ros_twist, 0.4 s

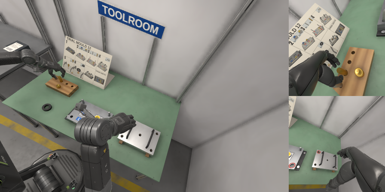R 473 -302 379, 0 0 -100, 100 0 0, 96, tips 15 -12 123, 21 106 124, 4 106 125, -13 107 122, -28 104 102. L 497 400 98, 0 0 -100, -95 31 0, 34, tips 15 -23 125, 24 -71 126, 6 -71 125, -10 -40 66, -21 -39 60. Base. Camera 325 -451 927, 53 28 -80, 66 -73 19

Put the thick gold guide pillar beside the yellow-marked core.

right_twist: {linear: {x: 0.000, y: 0.000, z: 0.000}, angular: {x: 0.00, y: 0.00, z: 0.00}}
right_gripper: {position: 0.096}
right_thumb: {thumb_x: 0.000, thumb_y: 0.000, thumb_z: 0.000}
right_index: {index_x: 0.000, index_y: 0.000, index_z: 0.000}
right_middle: {middle_x: 0.000, middle_y: 0.000, middle_z: 0.000}
right_ring: {ring_x: 0.000, ring_y: 0.000, ring_z: 0.000}
right_little: {little_x: 0.000, little_y: 0.000, little_z: 0.000}
left_twist: {linear: {x: -0.001, y: 0.000, z: -0.048}, angular: {x: 0.00, y: 0.00, z: 0.00}}
left_gripper: {position: 0.019}
left_thumb: {thumb_x: 0.000, thumb_y: -0.020, thumb_z: 0.000}
left_index: {index_x: 0.000, index_y: 0.024, index_z: 0.000}
left_middle: {middle_x: 0.000, middle_y: 0.015, middle_z: 0.000}
left_ring: {ring_x: 0.000, ring_y: 0.000, ring_z: 0.000}
left_little: {little_x: 0.000, little_y: 0.000, little_z: 0.000}
cmd_vel: {linear: {x: 0.000, y: 0.000}, angular: {z: 0.000}}
